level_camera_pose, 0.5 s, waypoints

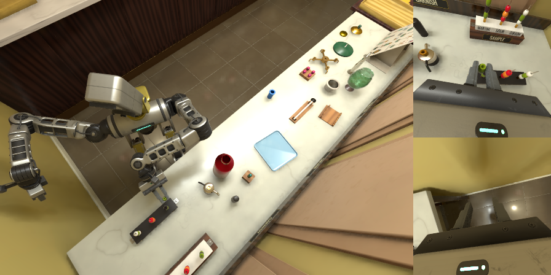R -726 935 95, -30 91 -27, -67 0 74, 45. L -157 907 74, 45 62 -65, -82 0 -57, 17. Base. Camera 1905, 3 92 38, 100 -4 0
R318734274470591473433500574045 L461727269545562435418500443017 B500500500

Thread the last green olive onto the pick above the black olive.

L454731266545562435418500443016
